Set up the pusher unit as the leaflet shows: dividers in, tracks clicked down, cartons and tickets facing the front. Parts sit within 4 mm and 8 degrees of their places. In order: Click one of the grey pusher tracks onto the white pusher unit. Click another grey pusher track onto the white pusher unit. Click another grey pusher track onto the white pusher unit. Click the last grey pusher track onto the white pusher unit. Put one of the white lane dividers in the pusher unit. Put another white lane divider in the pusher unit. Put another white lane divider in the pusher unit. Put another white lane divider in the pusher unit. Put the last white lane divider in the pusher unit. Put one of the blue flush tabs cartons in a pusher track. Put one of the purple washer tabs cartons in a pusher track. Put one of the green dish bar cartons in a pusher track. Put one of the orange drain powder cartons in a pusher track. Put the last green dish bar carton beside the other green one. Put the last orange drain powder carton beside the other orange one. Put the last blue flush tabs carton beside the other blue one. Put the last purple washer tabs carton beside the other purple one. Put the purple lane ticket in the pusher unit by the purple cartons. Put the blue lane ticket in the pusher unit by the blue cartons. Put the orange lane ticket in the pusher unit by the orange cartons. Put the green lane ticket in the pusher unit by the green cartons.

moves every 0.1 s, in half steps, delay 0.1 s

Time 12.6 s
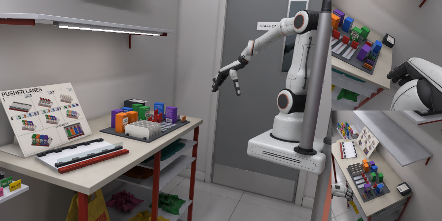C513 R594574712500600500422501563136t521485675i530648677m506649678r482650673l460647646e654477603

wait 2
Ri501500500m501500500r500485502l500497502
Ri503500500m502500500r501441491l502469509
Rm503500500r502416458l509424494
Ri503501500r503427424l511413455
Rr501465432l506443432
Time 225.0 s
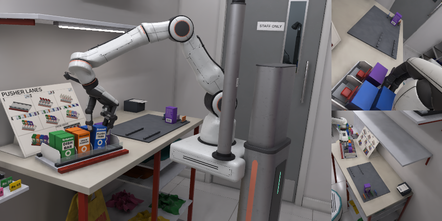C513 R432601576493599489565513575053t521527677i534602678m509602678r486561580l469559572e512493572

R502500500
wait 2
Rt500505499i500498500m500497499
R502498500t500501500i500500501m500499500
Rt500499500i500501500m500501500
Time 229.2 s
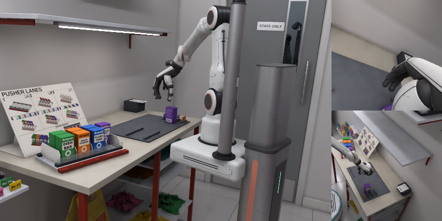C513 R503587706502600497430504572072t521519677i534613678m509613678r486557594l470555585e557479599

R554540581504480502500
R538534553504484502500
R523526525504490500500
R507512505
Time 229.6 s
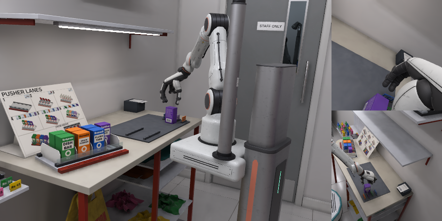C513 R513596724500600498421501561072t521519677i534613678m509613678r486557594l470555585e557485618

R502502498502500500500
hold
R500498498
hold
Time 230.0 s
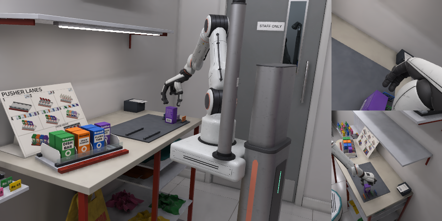C513 R514598725500600499419500559072t521519677i534613678m509613678r486557594l470555585e557485619

hold
R499498496
hold
hold
hold
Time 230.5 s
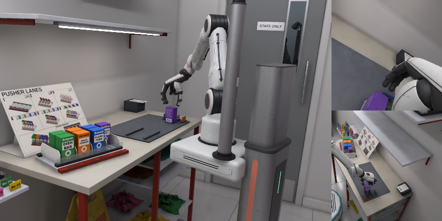C513 R514597724500600499420500559072t521519677i534613678m509613678r486557594l470555585e557485619

R500512498
R500526496
R502536496500500498500
R502536498
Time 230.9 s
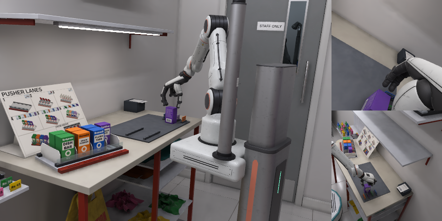C513 R514602724500600499420501559072t521519677i534613678m509613678r486557594l470555585e557486621

R500530498
R500520498
R500508498502500500500
hold
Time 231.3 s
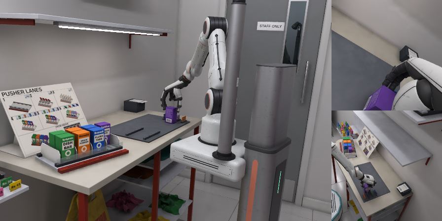C513 R514607724501600499419501559072t521519677i534613678m509613678r486557594l470555585e556488623

hold
Rt500503500i500498501m500497500
Rt500505500i500495501m500495500
Rt500505500i500495500m500495500
Rt500505500i500494500m500495500
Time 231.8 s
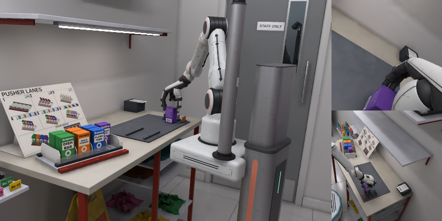C513 R514607724501600500420501559068t521522677i534611678m509610678r486557594l470555585e556487623

Rt500504500i500494500m500495500
Rt500504500i500495500m500495500
Rt500504500i500494500m500495500
Rt500501500i500498500m500499500
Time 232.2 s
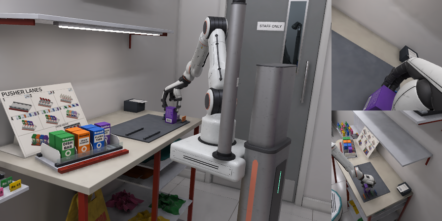C513 R514607724501600500420501559057t522526677i534604678m509604678r486557594l470555585e556487623

Rt500505499i500497499m500499499r500500499l500500499
Rt500509499i499496499m500497499r500500496l500500496
Rt501511498i499495499m500496499l501501496
R500486498r500500496l501501496
R500472498t501511498i500493499m500494499r500500496l501501496
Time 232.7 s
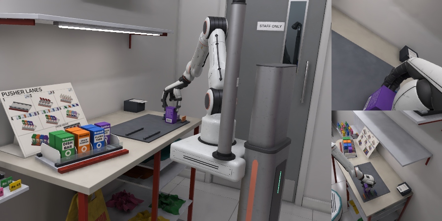C513 R514607724501600500420501559054t521528677i534603678m509603678r486557591l470556582e556487623

R500454498r500500496
R500442496r500501496l501501497
R494442485500508500500r500501496l500501497
R484448468498518500500
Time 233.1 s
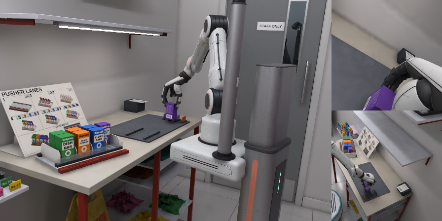C513 R514599724501600500420501559053t522528677i534602678m509603678r486557586l470557578e557485619

R467450439498526498500r499501496l500501497
R456448418498530498500
R451452407498528498500
R455460410498524498500r500502498l500501498
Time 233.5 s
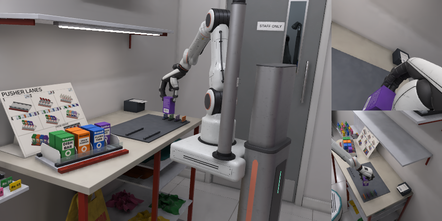C513 R508589713501600499431502573053t522528677i534602678m509603678r486559582l470558574e557480603

R456470416498522500500
R458474420496520500500
R459476422496520500500
R459478422496520500500
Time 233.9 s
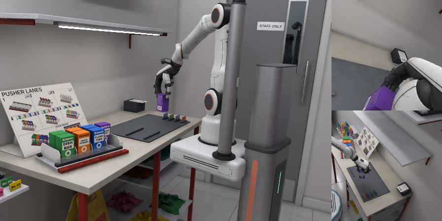C513 R499582694502600498445502584053t522528677i534602678m509603678r486560580l469559572e561477585

R458480418496520500500
R456482414496522498500
R448480403496524500500
R443482392494526499500
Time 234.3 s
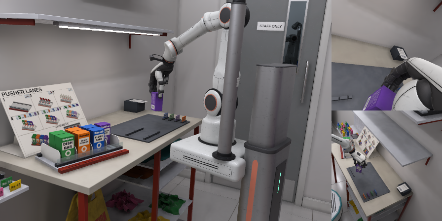C513 R491578677502600497459503591053t522528677i534602678m509603678r486560580l469559572e568477575

R440484386494528499500
R438486381494530499500
R438486379492532499500
R435488375492532499500
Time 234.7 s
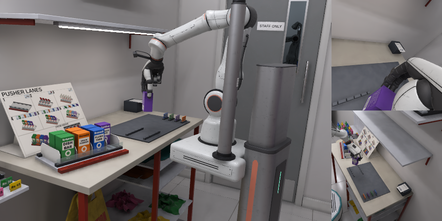C513 R479574654501600496480504598053t522528677i534602678m509603678r486560580l469559572e574478574

R433490373492534499500
R437492375490534499500
R435492371490536499500
R435490373490538499500
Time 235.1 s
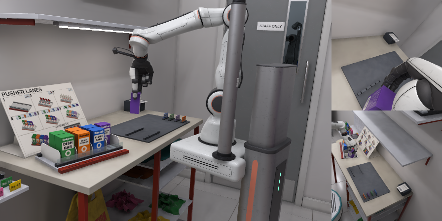C513 R465571627499600495505505600053t522528677i534602678m509603678r486560580l469559572e567477581

R437486375490542501500
R440484380488546501500
R452488399488548501500
R465496423490546501500
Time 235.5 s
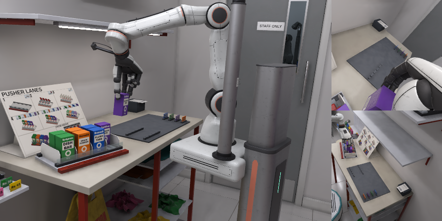C513 R452568600495600493536508593053t522528677i534602678m509603678r486560580l469559572e548478580

R478518451492540503500
R488542470492532503500
R496570485492520501500
R499588494494510499500
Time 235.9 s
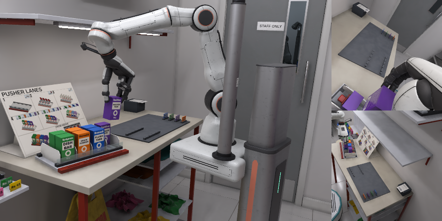C513 R445573588490599491563513576053t522528677i534602678m509603678r486560580l469559572e533482578

R500576498
R502550500498500502500
R504522500
hold
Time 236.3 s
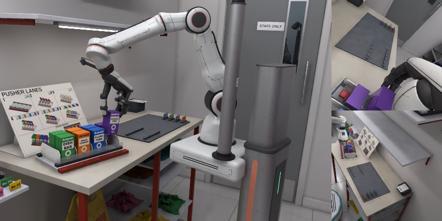C513 R445587587490599491565514575053t522528677i534602678m509603678r486560580l469559572e530483577

Rt502511499i499494499r499501499
hold
hold
hold
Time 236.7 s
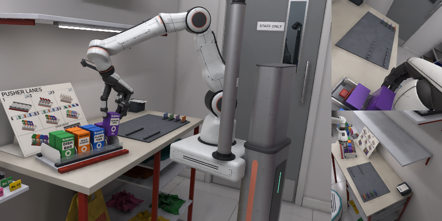C513 R445588587490599490565514575053t522528677i534602678m509602678r485561579l469559572e530483577

R504498500
R506498503
hold
hold
hold
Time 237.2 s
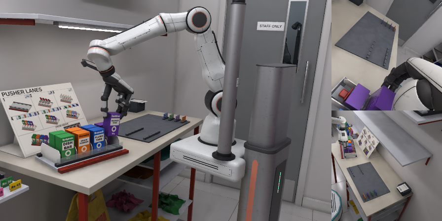C513 R446588588490599490565514575053t522528677i534602678m509602678r485561579l469559572e530483578

R503498504498500498500
R505502509499498496500
R501520512
R497540510
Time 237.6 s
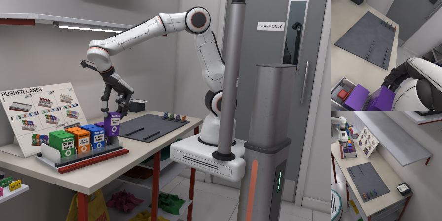C513 R446588589492599489565513575053t522528677i534602678m509602678r485561579l469559572e529483578

R495554505
R498554502
R500538500
R502522500
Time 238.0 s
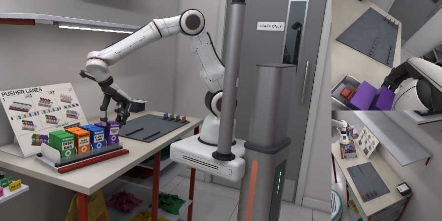C513 R445600590493599489565513575053t523528677i534602678m509602678r485561579l469559572e524485578

Rt500511498m500495498
R502500500
hold
hold
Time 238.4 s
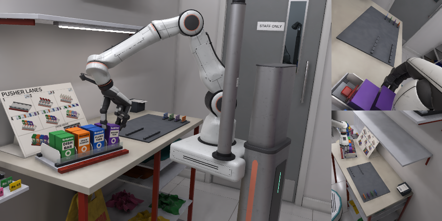C513 R444602589492599489565513575053t522528677i534602678m509602678r485561579l469559572e523486577

R502498498t500508499i499495499m500496499
Rt500503500i500498500m500499500
Rt500499500i500501500m500501500
R504496502t500499500i500502500
Rt500499500i500502500m500502500
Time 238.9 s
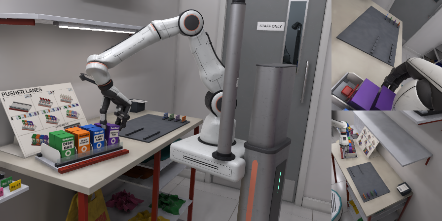C513 R444602589492599489565513575056t522526677i534603678m509603678r485561579l469559572e523486577

R502494502t500498500i500503500m500503500
R502492500t500496500i500505500m500505500r500499502l500499502
R502488500t500497500
R502480500t500499500r500497508l501497507
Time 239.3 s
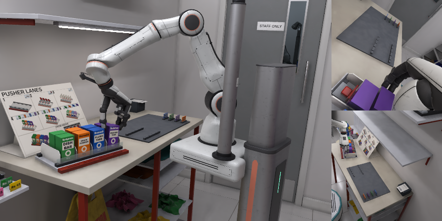C513 R444601589492599489565513575063t522523677i534607678m509607678r485560580l469559573e523486577

R502472500r500498506l501498504
R504464500t499501500l501498508
R502460502r501498505
R502472502t499502500l501499506
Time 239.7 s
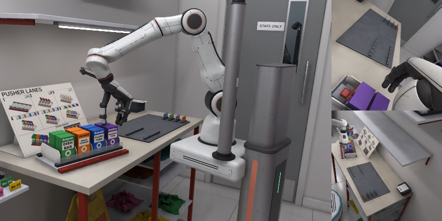C513 R445595589492599489565513575065t522523677i534609678m509609678r486558587l469556580e526485578

R502488500r500499504l501500503
Rr500500503
R502500500
Rr500501502
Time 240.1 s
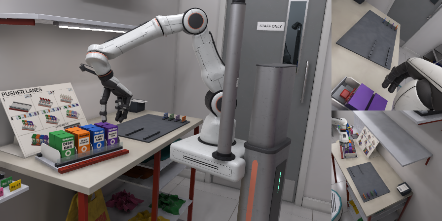C513 R444592589492599489565513575064t521524677i534609678m509609678r486556593l470556584e527484578

hold
Rt500499500i499502500m499499500
Rt500490501i497512502m498487495
Rt500476501i493526501m498464471
Rt501468500i492529500m500455442
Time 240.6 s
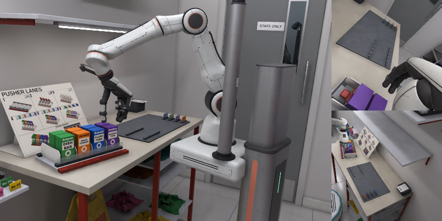C513 R444592589492599489565513575072t521515678i531622680m508593670r486557594l470556584e527484578

Rt501470497i492523497m501471443
Ri494515496m502488463
Rt500492498m501499483
Rm500499491
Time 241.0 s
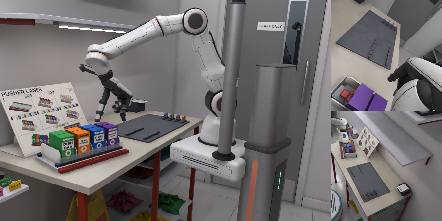C513 R444592589492599489565513575095t522486676i522643678m509562613r486557594l470556584e527484578

hold
Rt500503501i500497501
R504490502t500508502i500491501
R505482507t500513501i500488500
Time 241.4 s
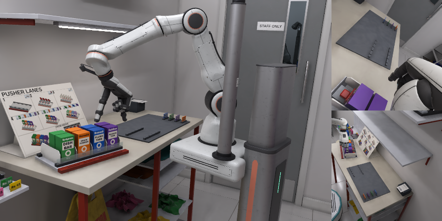C513 R444592589492599489565513575096t521486676i522644678m509562606r486557594l470556584e527484578

R508482513t500513501i500489500
R510490517t500510499i500491499
Rt500510500i500488500
R503498504t500511500i500488500
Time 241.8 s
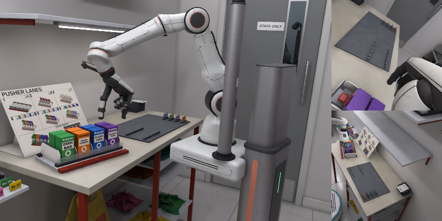C513 R446589592492599489565514575073t522501677i522628678m509562606r486557594l470556584e529483579

Rt499512500i499487500
Rt500511500i500488500
Rt500510500i500495500
Rt500510500i500495500 B497503500
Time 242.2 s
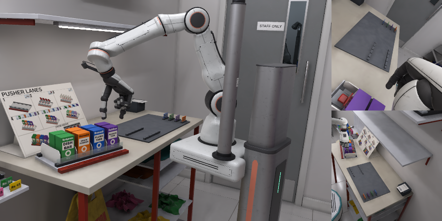C513 R446589592492599489565513575051t521515677i521612678m509562606r486557594l470556584e529483579

Rt500499500 B489512500
Rt500502500i500492500m500500497r500500498l500500498 B479524500
Rt500502500i500498500m500500499r499500500l500499500 B470534499
Rt500505500m500500501l500500501 B465539499
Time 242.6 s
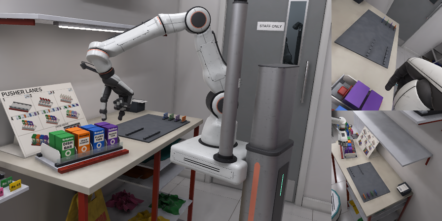C513 R446589584492599489565514575044t522519677i521607678m509562604r486557593l470556584e529483572

Rt500502500i500501500m500500502r500500501 B465539500
Rt500502500i500501500 B469535500
B476527500
B487515500
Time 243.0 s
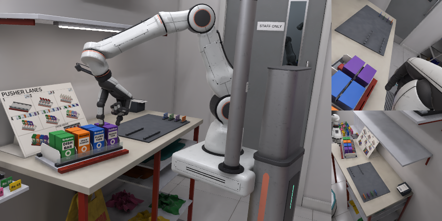C513 R447589561492599490565513575041t522523677i522608678m509562606r486557594l469556585e530483550

hold
hold
hold
hold
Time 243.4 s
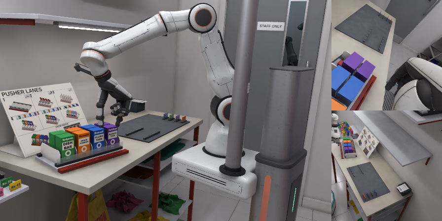C513 R447589559492599489565513575040t521524677i521609678m509562606r486557594l469556585e530483545

hold
hold
hold
R510496517
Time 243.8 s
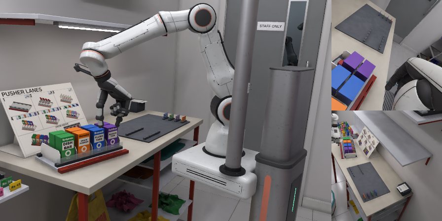C513 R447589559492599489565513575040t521524677i521609678m509562606r486557594l469556585e530483545

R521494539
R535494573
R546496598502498500500
R556500616504496500500
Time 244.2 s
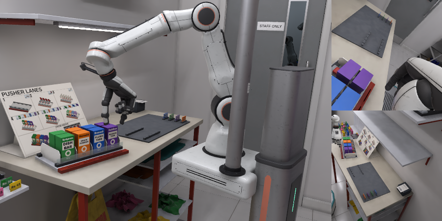C513 R453589573492599489564513575040t521524677i521609678m509562606r486557594l469556585e536481549

R559500622508496501500
R559502622508496501500
R561502625508496501500
R561504625510496501500
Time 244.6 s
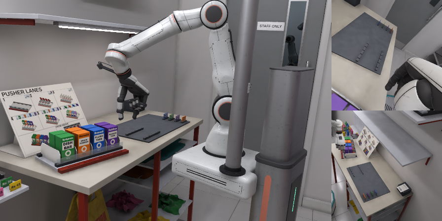C513 R464590596491599491562512578040t521524677i522609678m509562606r486557594l469556585e543479552

R561506625510494501500
R559508624510494501500
R559508624512496503500
R561510625512496503500
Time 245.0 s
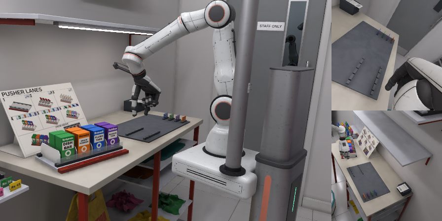C513 R476591624490599495558510581040t521524677i522609678m509562606r486557594l469556585e549478555

R559510622512494501500
R561514625510494501500
R559516622510496501500
R560516620510498501500
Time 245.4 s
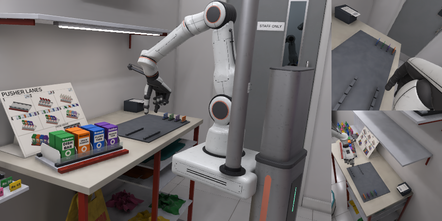C513 R488594650487599499554508584040t521524677i522609678m509562606r486557594l469556585e550479559

R559518622510496501500
R559518624510496501500
R559520624510498503500
R557520622510498503500
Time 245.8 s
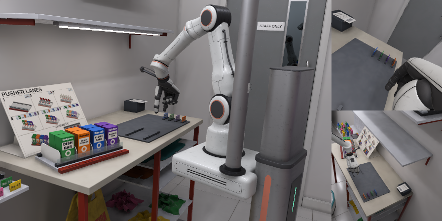C513 R501599680485599503551505586040t521524677i522609678m509562606r486557594l469556585e547482573

R559520624510498501500
R558520620508498501500
R559522622508498501500
R559524624508498501500
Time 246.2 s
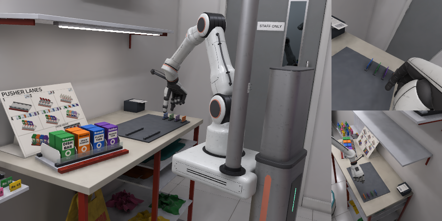C513 R512604704484599505549503587040t521524677i522609678m509562606r486557594l469556585e546487585

R556526620508498501500
R553526609
R546524596506500501500
R532520566
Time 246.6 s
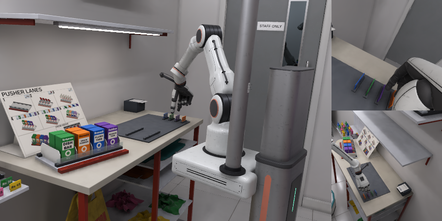C513 R524610731483598506547502588040t521524677i522609678m509562606r486557594l469556585e548500606

R519516541
R508506519
hold
R500496498
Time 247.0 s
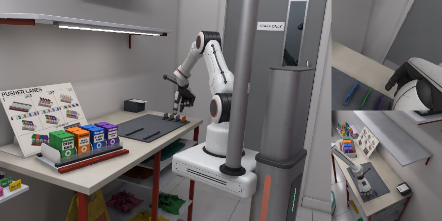C513 R526613737483598508547501588040t521524677i522609678m509562606r486557594l469556585e548504610

hold
hold
hold
R498496498
R496496498
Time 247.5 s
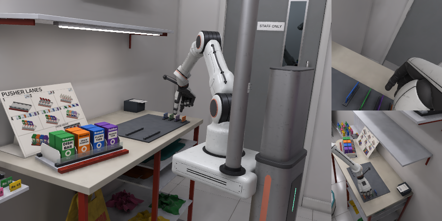C513 R526613737483598508547501588040t521524677i522609678m509562606r486557594l469556585e548504610

hold
hold
hold
R500518496
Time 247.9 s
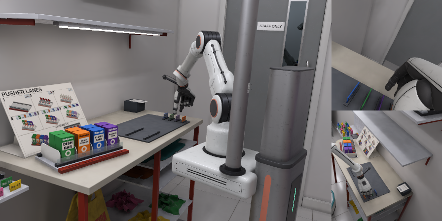C513 R526613737483598508547501588040t521524677i522609678m509562606r486557594l469556585e548504610

R502536496500500498500
R502542496
R500532498
R500516498
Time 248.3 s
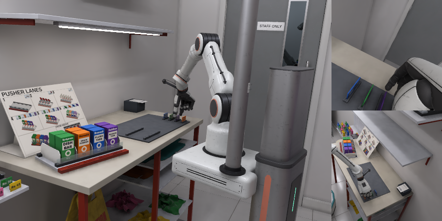C513 R526620737484598508547500588040t521524677i522609678m509562606r486557594l469556585e547506612

R500504496
hold
hold
Rt500504500i500497500
R500498498t500506500i500495500
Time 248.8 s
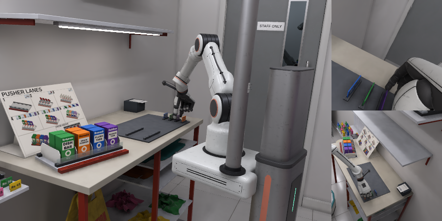C513 R526621737484598508547500588040t521524677i522609678m509562606r486557594l469556585e547507613

hold
Rt500505500i500495500
Rt500505500i500495500
Rt500505500i500495500
Rt500503499i500497499l501500499
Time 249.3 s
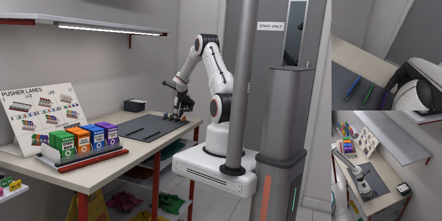C513 R526621737484598508547500588031t521531677i522603678m509562606r486557594l469556585e547507613

Rt501508498i501491498m500500496r500501497l501500497
Rt501514497i501486497m500499495r500500496l501500496
Rt501515497i501486497r500500496
R500496498t501515497i501485497m500500495r500500496l501501496
R500484498m500500495r500500496
